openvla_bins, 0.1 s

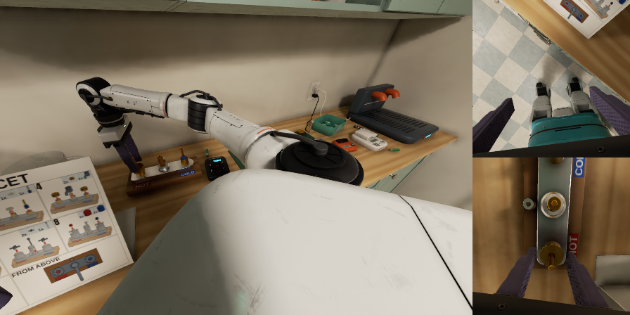R -374 22 587, 0 77 63, 27 61 -74, 51. L -231 157 80, 0 77 64, 32 -60 73, 128. Base. Head -71 39. Camera 496, 0 -77 -63

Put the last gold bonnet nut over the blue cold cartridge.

129 118 120 128 128 128 101 128 128 128 128 128 128 255 128 128 128 128 128
